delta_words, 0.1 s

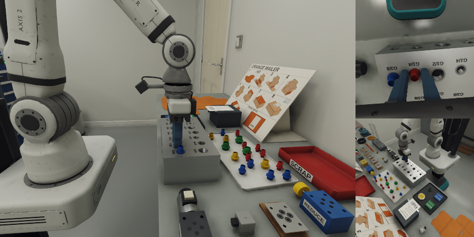R 0 220 432, -1 100 0, -12 0 99, 21. Base. Camera 1114, 0 34 94, 100 -1 0

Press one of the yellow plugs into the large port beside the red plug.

R right 3 up 22 away 3 tipaway 0 open 8
